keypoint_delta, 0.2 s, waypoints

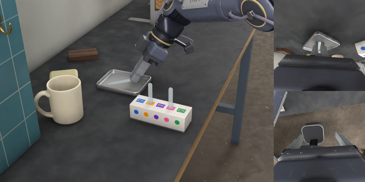R 309 295 946, 0 100 0, 46 0 89, 110. L -19 529 962, -55 83 -6, 10 0 -99, 9. Camera 552, -1 51 86, 100 3 0

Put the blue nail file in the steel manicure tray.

R500500500500500500500500500 L500501501504502484501502513
